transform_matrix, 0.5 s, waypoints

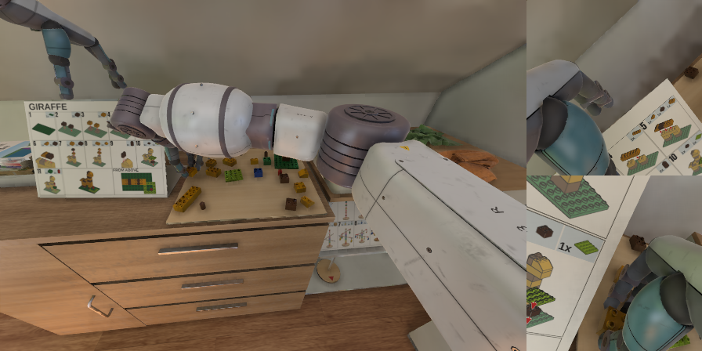R 703 370 910, 0 1 -100, 99 -11 0, 26, tips 21 33 153, 31 78 155, 6 80 154. L 668 548 1167, 0 0 -100, -100 0 0, 119, tips 21 14 152, 30 -130 154, 6 -130 154. Base. Camera 261 18 1252, 79 16 -59, 20 -98 0
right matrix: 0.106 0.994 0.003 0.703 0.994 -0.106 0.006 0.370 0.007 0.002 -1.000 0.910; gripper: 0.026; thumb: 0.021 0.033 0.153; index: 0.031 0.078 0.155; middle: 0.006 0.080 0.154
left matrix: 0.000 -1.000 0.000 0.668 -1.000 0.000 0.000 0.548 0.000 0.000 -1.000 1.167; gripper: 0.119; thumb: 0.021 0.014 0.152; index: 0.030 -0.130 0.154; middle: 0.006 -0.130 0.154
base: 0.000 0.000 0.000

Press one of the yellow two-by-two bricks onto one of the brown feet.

right matrix: 0.057 0.998 0.011 0.755 0.998 -0.057 0.014 0.313 0.015 0.010 -1.000 0.917; gripper: 0.011; thumb: 0.025 0.064 0.143; index: 0.030 0.058 0.148; middle: 0.006 0.070 0.150
